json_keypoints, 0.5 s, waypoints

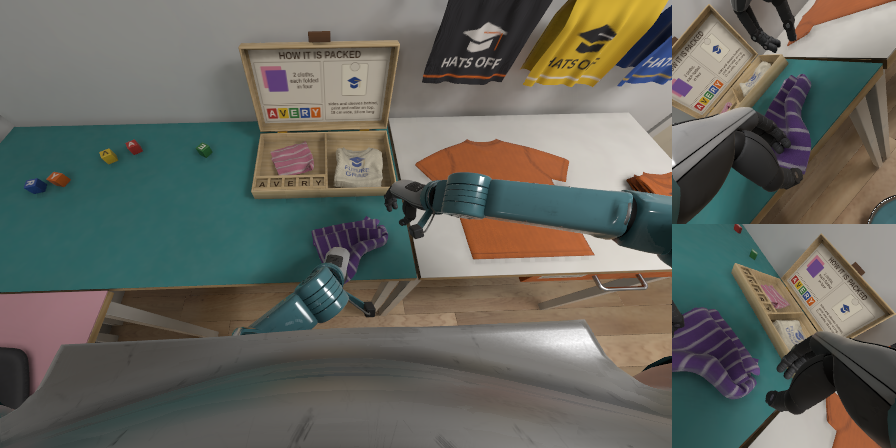R 432 -170 883, 0 0 -100, 91 42 0, 31, tips 15 24 124, 21 70 125, 4 70 125. L 305 -18 805, -3 1 -100, -98 19 3, 35, tips 15 -22 124, 21 -71 125, 4 -72 125. Base. Head -3 61. Camera 110 -3 1420, 49 -2 -87, -4 -100 0
{"right": {"points": [431.9, -170.2, 1003.0, 408.5, -180.4, 883.0, 454.9, -158.9, 883.0], "thumb": [15.1, 23.8, 124.3], "index": [20.9, 70.1, 125.0], "middle": [4.2, 69.6, 124.9]}, "left": {"points": [309.4, -18.7, 925.2, 278.5, -12.5, 806.2, 332.2, -23.2, 804.3], "thumb": [14.9, -22.1, 124.1], "index": [20.9, -71.5, 125.1], "middle": [4.3, -72.4, 124.8]}, "base": [0.0, 0.0, 0.000], "head": [-0.045, 1.062]}

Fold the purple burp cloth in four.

{"right": {"points": [431.9, -170.2, 1003.1, 408.4, -180.5, 883.1, 455.1, -158.9, 883.1], "thumb": [15.2, 23.4, 124.4], "index": [20.9, 70.5, 125.0]}, "left": {"points": [309.5, -19.3, 919.2, 278.6, -13.3, 800.2, 332.5, -24.0, 798.4], "thumb": [15.2, -22.8, 123.9], "index": [20.8, -71.5, 125.0], "middle": [4.3, -72.4, 124.7]}, "base": [0.2, 0.0, 0.000]}
